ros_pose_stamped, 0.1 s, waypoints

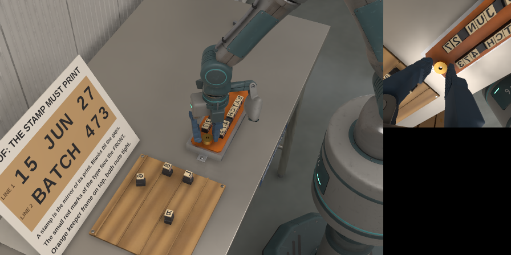R 474 10 60, 0 0 -100, -97 -26 0, 32. Base. Camera 446 913 1129, 6 -65 -76, -100 -10 0
pose: {position: {x: 0.4739, y: 0.0105, z: 0.0602}, orientation: {x: -0.792, y: 0.610, z: 0.000, w: 0.002}}
gripper: {position: 0.0323}
base: {forward: 0.0000, left: 0.0000, turn_left: 0.000}

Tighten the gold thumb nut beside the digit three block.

pose: {position: {x: 0.4753, y: 0.0101, z: 0.0522}, orientation: {x: -0.814, y: 0.581, z: 0.000, w: 0.001}}
base: {forward: 0.0010, left: 0.0006, turn_left: 0.000}
